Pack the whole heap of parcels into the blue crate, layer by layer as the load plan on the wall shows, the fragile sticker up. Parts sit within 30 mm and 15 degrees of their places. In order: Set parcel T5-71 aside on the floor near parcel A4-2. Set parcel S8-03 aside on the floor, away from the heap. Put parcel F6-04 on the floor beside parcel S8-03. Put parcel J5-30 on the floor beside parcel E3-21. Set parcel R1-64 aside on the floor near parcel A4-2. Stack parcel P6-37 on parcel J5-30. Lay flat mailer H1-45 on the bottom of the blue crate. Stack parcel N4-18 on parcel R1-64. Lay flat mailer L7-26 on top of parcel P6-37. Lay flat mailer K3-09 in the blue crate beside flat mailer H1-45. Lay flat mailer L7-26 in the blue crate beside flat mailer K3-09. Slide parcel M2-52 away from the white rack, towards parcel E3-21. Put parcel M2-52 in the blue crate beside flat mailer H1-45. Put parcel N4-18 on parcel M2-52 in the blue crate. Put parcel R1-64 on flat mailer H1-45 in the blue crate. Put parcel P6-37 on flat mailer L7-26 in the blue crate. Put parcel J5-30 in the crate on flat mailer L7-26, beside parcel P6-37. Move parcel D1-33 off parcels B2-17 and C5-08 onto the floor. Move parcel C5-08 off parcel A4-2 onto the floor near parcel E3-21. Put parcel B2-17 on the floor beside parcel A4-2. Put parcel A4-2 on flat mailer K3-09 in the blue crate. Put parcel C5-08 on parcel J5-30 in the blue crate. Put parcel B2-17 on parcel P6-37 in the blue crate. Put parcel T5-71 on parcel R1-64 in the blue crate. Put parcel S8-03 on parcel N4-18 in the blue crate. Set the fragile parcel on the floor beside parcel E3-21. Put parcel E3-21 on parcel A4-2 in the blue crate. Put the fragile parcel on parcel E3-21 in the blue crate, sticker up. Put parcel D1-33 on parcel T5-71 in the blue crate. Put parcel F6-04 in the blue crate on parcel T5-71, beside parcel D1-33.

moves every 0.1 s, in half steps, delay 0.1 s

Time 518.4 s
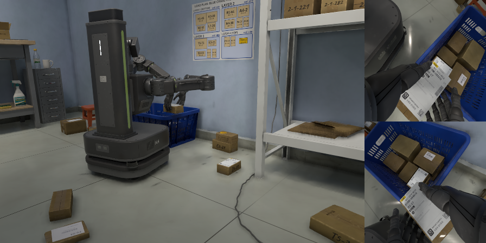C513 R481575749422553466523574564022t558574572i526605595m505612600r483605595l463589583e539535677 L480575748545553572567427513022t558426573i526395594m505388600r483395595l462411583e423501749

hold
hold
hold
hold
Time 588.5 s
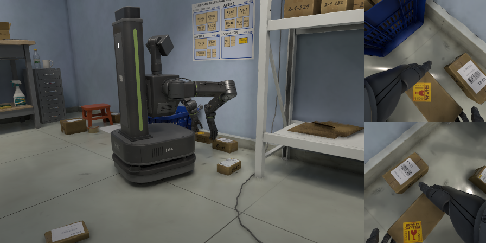C513 R543627719455568558562570465022t557574572i527606594m505612600r483606595l462590583e565542639 L534627728562568460539430441022t557426572i526395594m505388600r483395595l462411582e469540773

R489546506i498491505l502493504 L506544492
Rm500497502 Lr501504503
Li499508504l502508505
Ri498491505
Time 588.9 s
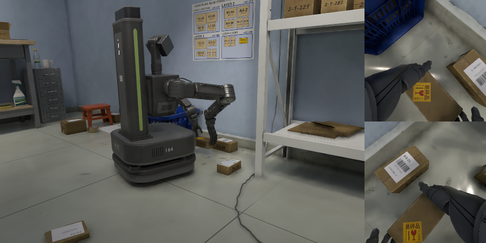C513 R543635719455568558562570465022t557574572i526605594m505612600r483606596l463589583e564548641 L533635728561568460539429441022t557426572i526395594m505388600r483394596l462411583e471546772

hold
hold
R492520507i498490505l501493504e496536493 L510518492m500502501
R493540504e492558488 L512538492
R493552504l502492504e487566494 L511552490l502508504
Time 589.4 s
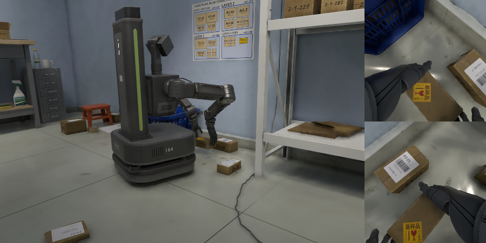C513 R543636719455568558562570465022t557574572i526605594m505612600r483606596l462590583e564549641 L533636728561568460539430441022t557426572i526395594m505388600r483395596l462411583e471547771

R491550505r501495502 L509550490m500501501
R489542506 L509542490
R490534508r501496502 L508534493i499507504
R488524508m500498501 L508522493l502508503
